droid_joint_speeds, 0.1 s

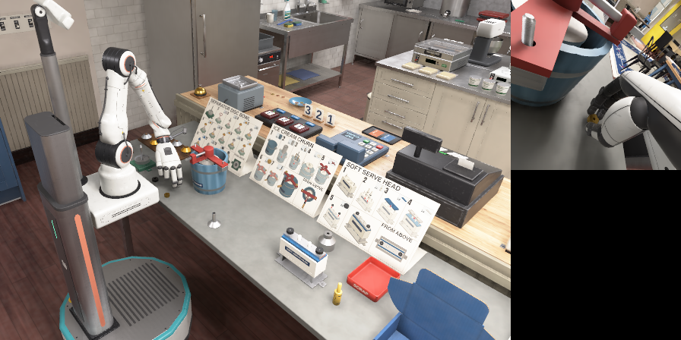R joints -23 10 143 -50 69 138, 330 -4 33, 0 0 -100, -35 -94 0, 15, tips 22 49 176, 33 85 177, 8 86 177, -14 58 81, -31 58 73. Torso joints 510. Base. Camera -546 -1427 1133, 60 60 -53, 73 -69 4

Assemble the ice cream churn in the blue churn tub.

[0.01, -0.69, -0.07, -0.11, 0.82, -0.70, 1.00, 0.000, 0.000, 0.000, 0.000, 0.000, 0.000, 0.000, 0.000, 0.000, 0.000, 0.000, 0.000, 0.000, 0.000, 0.000, -0.001, 0.000, 0.000, 0.00]
